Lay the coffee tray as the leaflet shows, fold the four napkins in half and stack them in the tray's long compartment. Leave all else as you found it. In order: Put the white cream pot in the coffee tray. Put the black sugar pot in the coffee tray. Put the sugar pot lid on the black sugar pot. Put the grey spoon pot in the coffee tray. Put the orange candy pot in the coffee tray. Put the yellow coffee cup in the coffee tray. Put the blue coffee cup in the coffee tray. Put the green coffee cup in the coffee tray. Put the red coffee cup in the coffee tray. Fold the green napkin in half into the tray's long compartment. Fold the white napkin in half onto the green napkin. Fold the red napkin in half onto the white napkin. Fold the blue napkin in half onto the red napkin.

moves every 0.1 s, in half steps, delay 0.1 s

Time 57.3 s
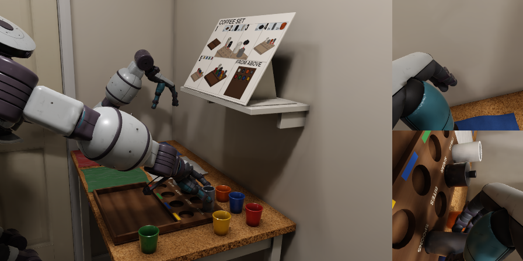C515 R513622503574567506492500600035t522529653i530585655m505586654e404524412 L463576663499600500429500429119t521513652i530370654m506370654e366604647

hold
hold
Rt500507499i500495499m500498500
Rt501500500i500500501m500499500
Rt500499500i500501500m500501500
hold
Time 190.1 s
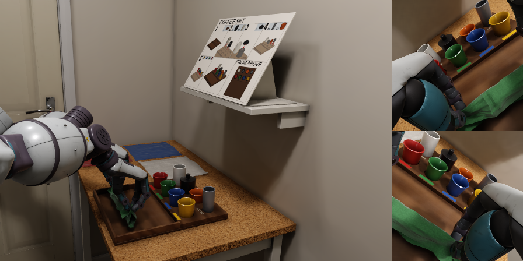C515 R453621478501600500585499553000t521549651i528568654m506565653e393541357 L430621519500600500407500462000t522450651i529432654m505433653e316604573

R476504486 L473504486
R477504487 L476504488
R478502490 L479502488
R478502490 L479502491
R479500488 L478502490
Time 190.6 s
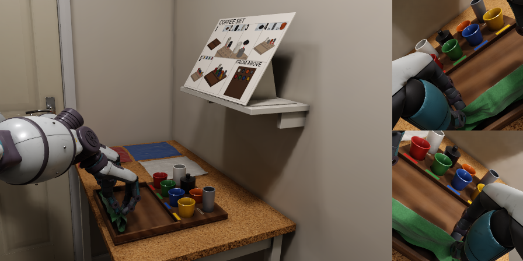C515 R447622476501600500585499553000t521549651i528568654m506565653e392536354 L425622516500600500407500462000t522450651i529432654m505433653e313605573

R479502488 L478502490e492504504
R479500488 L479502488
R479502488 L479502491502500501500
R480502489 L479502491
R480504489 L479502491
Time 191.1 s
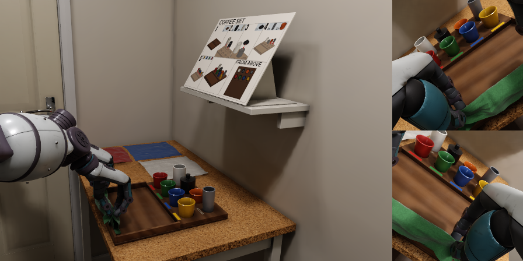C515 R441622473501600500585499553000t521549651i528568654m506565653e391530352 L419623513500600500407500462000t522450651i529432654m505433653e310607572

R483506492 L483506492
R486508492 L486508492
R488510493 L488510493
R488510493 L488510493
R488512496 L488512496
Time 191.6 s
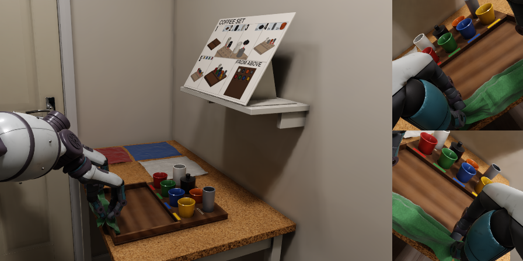C515 R437624471500600500585500553000t521549651i528568654m506566653e391527351 L415624511500600500407500462000t522450651i529432654m505433653e307609572

R489512494 L488512496
R489514494 L490512497
R489512494 L491512495
R491512495 L493512497
R495510496 L493510497
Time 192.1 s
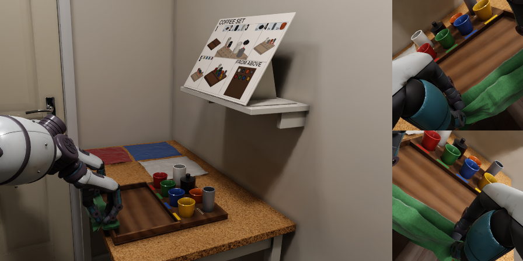C515 R434627469500600500585500553000t521549651i528568654m506566653e390527350 L412627509500600500407500462000t522450651i529432654m505433653e304610571

L496506499
L498504499
hold
hold
hold
R504502501 L505500504
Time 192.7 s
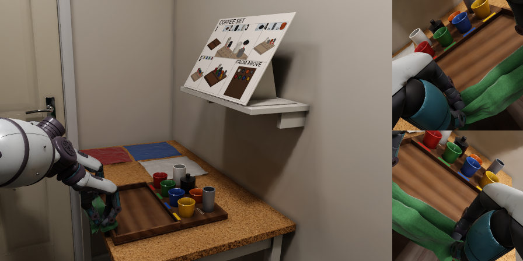C515 R434628469500600500585500553000t521549651i528568654m506566653e390528350 L412628509500600500407500462000t522450651i529432654m505433653e304610571

R509502505 L509502505
R513502506 L514502508e507494508
R517502508 L515502510e508492509
R518502507 L517502511
R517504508 L517504508
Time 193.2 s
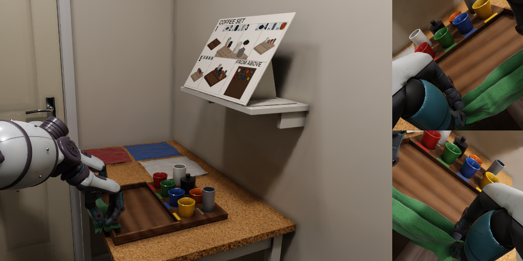C515 R437628471500600500585500553000t521549651i528568654m506565653e390532351 L415629511500600500407500462000t522450651i529432654m505433653e305609572

R519502508 L518502509
R521504509 L520502511
R522504510 L523502513
R522504510 L521504512
R522502510 L521504512
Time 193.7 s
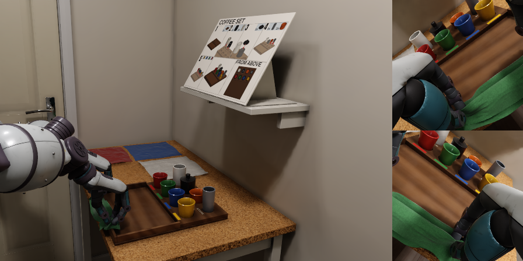C515 R441628473500600500585500553000t521549651i528568654m506566654e390536353 L419629513500600500407500463000t522450651i529432654m505434653e308608572

R521504509m501492496 L518504509
R519504508 L518504509
R519506508 L518506509
R515508507 L517508511
R513508506 L514508508
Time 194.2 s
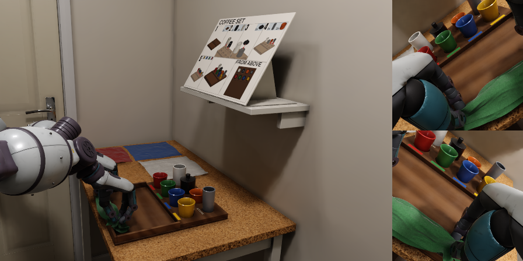C515 R446629475500600500585500553000t521549651i528568654m506566654e391541355 L424630515499600500407499462000t522450651i529432654m505434653e310607572

R512508504 L509510508
R509510505 L509512505
R509512505 L509512505
R510512503501500498500 L511512506e502498507
R512510504 L511512506501500498500e501496508
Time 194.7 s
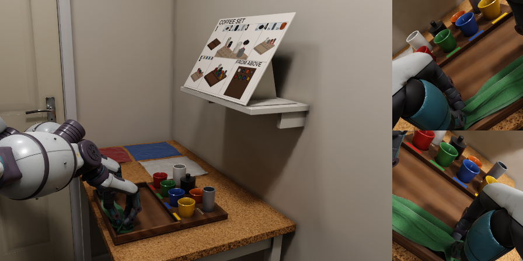C515 R449632476501600500585499553000t521549651i528568654m506566654e390545357 L426633516500600500407500462000t522450651i529432654m505434653e310607572

R511508506 L511512509
R514504508 L514506508
R515504507 L515504510
R518502507 L517504508
R518502507 L517504508
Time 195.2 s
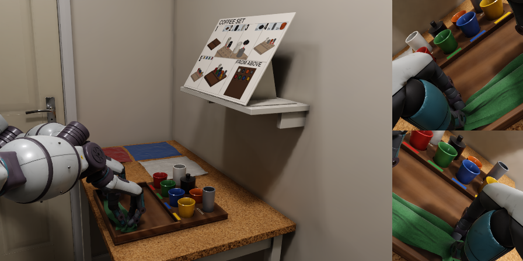C515 R452633478501600501585499553000t521549651i528568654m506566654e391548359 L430634518500600501407500462000t522450651i529432654m505434653e312605573

R517502508 L515504510
R517500508 L515504510
R515502507e508504509 L514504508
R513502506 L512504504
R509502502 L507504503
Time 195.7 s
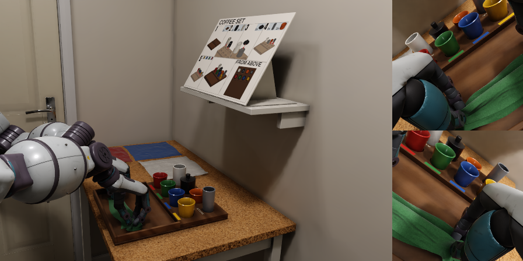C515 R455633480501600501585499553000t521549651i528568654m506566654e392550361 L433634520500600501407500462000t522450651i529432654m505434653e314604573

hold
hold
hold
R503496500 L502498501
R504490501 L502492501
R504482501 L503486503
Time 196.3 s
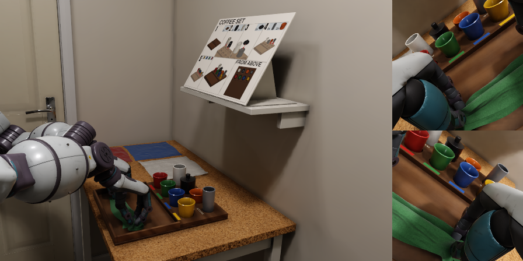C515 R456632480501600501585499553000t521549651i528568654m506566654e393550361 L434633520500600501407500462000t522450651i529432654m505434653e315604573

R504478501 L504480501
R506474502 L506472502
R507470503 L506470502e514490508
R509470505 L508472506
R513474506 L512474507
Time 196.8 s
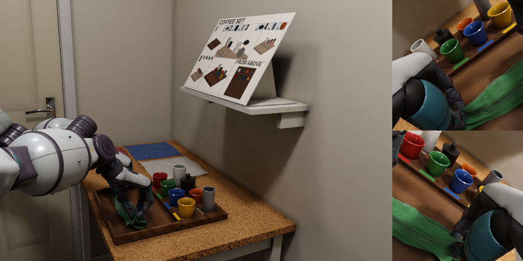C515 R458626481501600501585499553000t521549651i528568654m506566654e394547361 L435627521500600501407501462000t522450651i529432654m505434653e317602574

R517478508 L517476508
R518480509 L518480509
R518480509 L518482509
R517484508 L517482508
R512490504 L511490506
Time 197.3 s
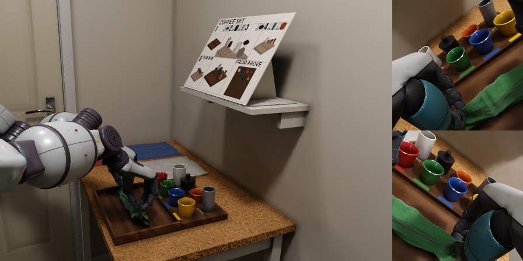C515 R462621483501600501585499553000t521549651i528568654m506566654e396548363 L440622523500600501407500462000t522450651i529432654m505434653e322600574

R504500501 L503500503
R497508497 L496510499
R491512495 L491512495
R485514490 L483514492
R480512489 L480510489
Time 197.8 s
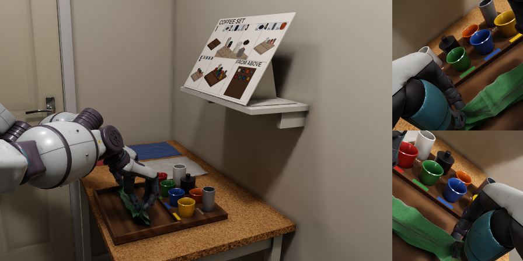C515 R461622483501600501585499553000t521549651i528568654m506566654e395548362 L439624523500600501407500462000t522450651i529432654m505434653e320601574

R479510488 L478510490
R476510488 L478512490
R476512488 L476514488
R476512488 L476514488e483508505
R479512488 L478512490
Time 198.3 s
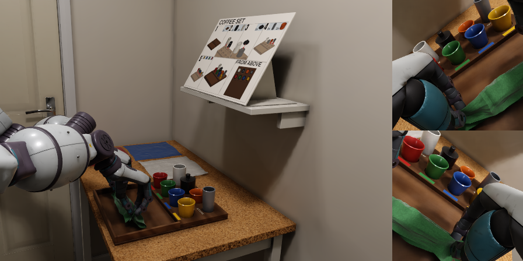C515 R455625480501600501585499553000t521549651i528568654m506566654e393545359 L433626520500600501407501462000t522450651i529432654m505434653e316603573

R483512489 L481512492
R486514492 L485512493
R488514493 L488514493
R489516494 L489516494
R493516497 L493516497
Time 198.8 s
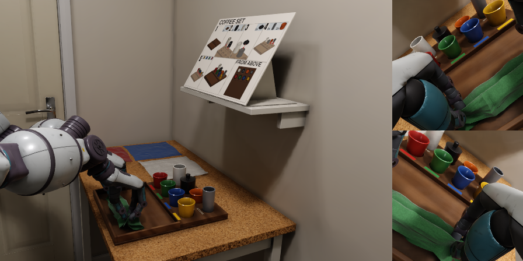C515 R451628478501600501585499553000t521549651i528568654m506566654e392544358 L429630518500600501407501462000t522450651i529432654m505434653e313605573

R497516497 L496516499
R498516499 L499518502
R500516500 L500516500
R502514501 L502514501
hold
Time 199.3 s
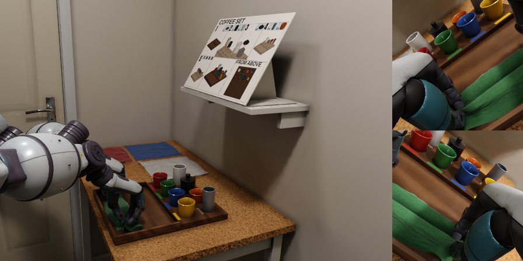C515 R451632478501600501585499553000t521549651i528568654m506566654e391547358 L429633518500600501407500462000t522450651i529432654m505434653e312606573

R501504498
hold
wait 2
R503500500t503522492i501483493m500494497 L502500501t502479491i500517493m501507497
R504500501t502512496i501490496m500498498 L503500503t501489497i500509497m501502499
R506500502t501497501i501503500m500507501 L505500504t500504501i501497500m500494501
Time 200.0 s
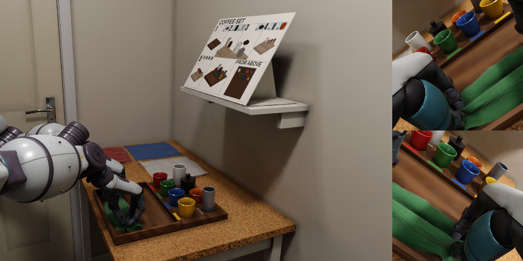C515 R451632478501600501585499553000t521549652i529568655m506566654e391547358 L429634518500600501407500462000t522451652i529432654m506434653e312606573

R506502502t500488502i500510500m500512501 L505500504t499512502i500490501m500488501
R506502502t500484502i500514500m500515501 L506502502t498515501i500486500m500486500
R503502503m500510500 L504502501i500487501m500490501
R500504503t500495500i500505500m500504500 L503504500497500500500t500505500i500495500m500497500
R500506503499500502500i500500501m500499500 L500504500t501500500i500501500
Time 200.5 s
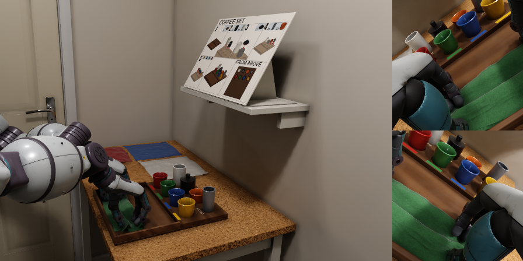C515 R452633478501600501585499553027t521534653i530582654m506582654e391548359 L430634518500600500407500462027t521465653i530417655m506419655e312606573

R500506500t500501500i500498500m500499500 L500506500499500502500m500501500
R500506500 L500506500t500499500
R500506500499500502500
hold
hold
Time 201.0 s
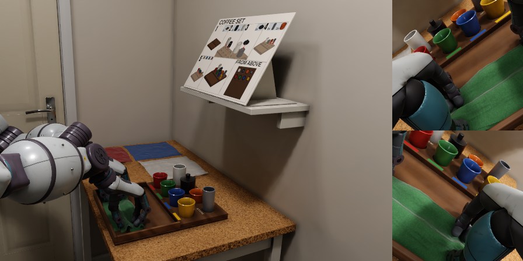C515 R452634478500600500585500553024t521535653i530580654m506580654e391549360 L430635518499600500407499462024t521465653i530420654m506420654e312606572

hold
R504502501t500498500i500502500m500502501 L504504501499500502500t500502500i500498500m500497500
R507502503500500503500m500503501 L507504503497500503500m500497501
R510502503499500504500t500494499i500506500m500507500 L509504505t500506500i500494500m500493501
R512502504t501498499i500502500m500504500 L511504506499500504500t501503500i500496500m500495501
R511502506497500503500t500496500i500504500m500508501 L511504506t501505500i500493500m500491501
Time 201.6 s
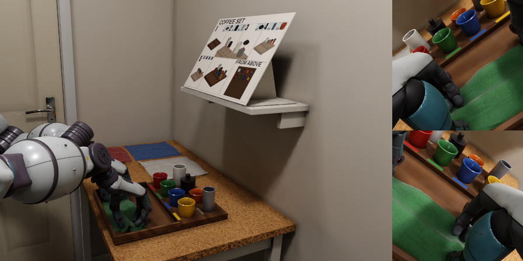C515 R453634479498600499585502553031t521532653i530583654m506583654e392550361 L431635519498600499407498463031t521468653i530417654m506418654e313605572

R511504506t500495501i500507501m500510501 L511504506497500503500t500505500i500490500m500488501
R511504506i500510501m500511501 L511504506i500489501m500488501
R513504506t500496500i500509500m500510501 L514504508m500490501e511492506
R515504507i500507500 L517506508i501495500m500493501
R517504508500500503500i500505500 L518506509i501497500
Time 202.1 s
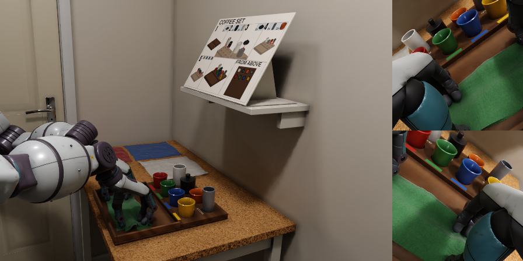C515 R456634480497600498585503553046t521526653i530592655m506593654e393552363 L434634520497600498407496463047t521474653i530406655m506406654e316604573

R517504508i500502500m500502501 L517506508i500499500m500498501
R517504508i500501500 L517506508t500495500i500502500m500498501
R518506507i500499500m500501501 L515506510t501488498i499507499m500502500
R519504508 L517506511t501482496i500511498m500504499
R517504508i500499500m500501501 L517504511t501485497i500510499m500504500
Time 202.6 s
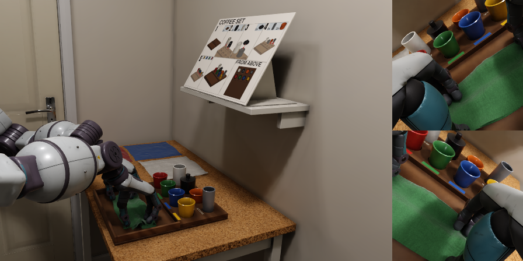C515 R460634482497600499585504553046t521526653i530593654m506592654e394554365 L437635522497600498407496463037t522466652i530410654m506408653e318603573

R517504508i500499500 L518504509t500494499i500504500
R515504507m500501502 L515502507t500502501
R513504506i501499501 L511502506t500505502m500500502
L507502503t499515503i500495502m500499502
Ri500499500 Lt499515502i500491502m500496502
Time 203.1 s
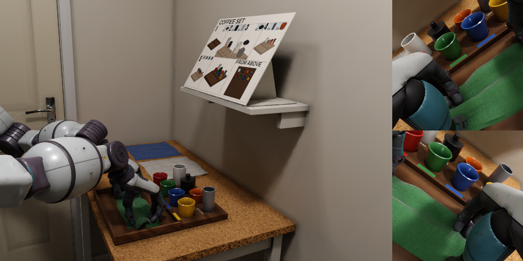C515 R463634484497600499585504553044t521526653i530591655m506590654e395556367 L440635524496600498407496463024t522459651i530417653m506413653e319602573

Li500493501m499494502
Li500494500m499494501
Li500496500
Lm500495501
Rm500504501
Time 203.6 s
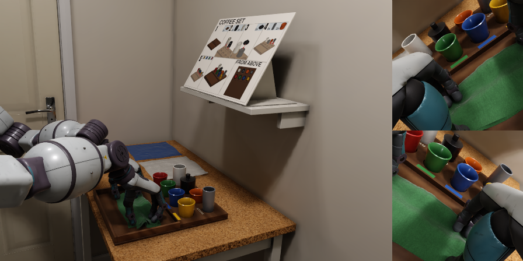C515 R463634484497600499585504553044t521526653i530590655m506590655e395556367 L441634524497600498407496463045t521474653i530408655m506410654e320602573

R500502500 L500502500
R502494501 L500494500
R502484501 L502484501i500501500m500497502
R502474501 L503474503i500502500
R499468504m500498499 L499468504m500502500
R498468509m500497499 L497468507m500503499
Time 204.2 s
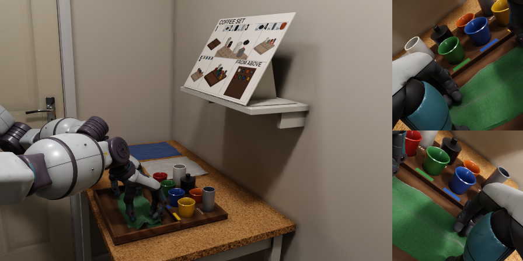C515 R463629484496600499585504553045t521526653i530590655m506593655e396554367 L441630524496600498407496463046t521474653i530409655m506407656e321601573

R497468516e511492506 L497468516m500503499e506488518
R497468526 L497470526
R497468536500500497500t500498500i500502500m500501500 L496468540501500498500t500502500i500498500m500499499
R494468546 L492468548501500498500
R493464553 L490462556
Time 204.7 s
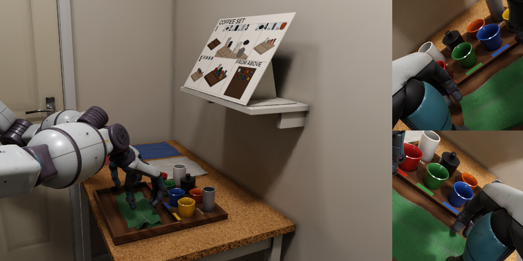C515 R462621491498600499585503553047t521524653i530592655m506591655e399556370 L440622532497600498407497463047t521475653i530408655m506408654e320598579

R492458561501500498500m500501500 L489458561501500498500
R493458563 L489458568503500497500
R491456565503500497500 L490456569e485482550
R493458569 L491458572501500498500e485480550
R495466573500498497500 L495464576e485478547
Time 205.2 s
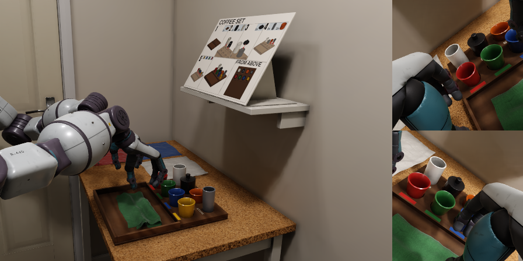C515 R460610507499600500585500553048t521524653i530592655m506592655e404563382 L438611548499600500407499463048t521476653i530408655m506408654e317595590

R503474579 L502474581501498498500e483480543
R509486587 L508486589
R513496593 L511496591
R514498594 L511496594
R514496594501498498500 L511494594
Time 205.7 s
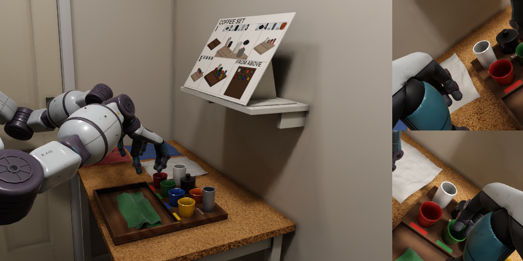C515 R463607528500600500585501553048t521524653i530592655m506592655e410573405 L439607570500600500408500462048t521476653i530408655m506408654e313590600

R514496594 L510496593500498500500
R513496593e521512592 L511496591
R513496593500498500500 L513496593
R514494594 L513496593
R513496593 L511496591500498497500e489476532
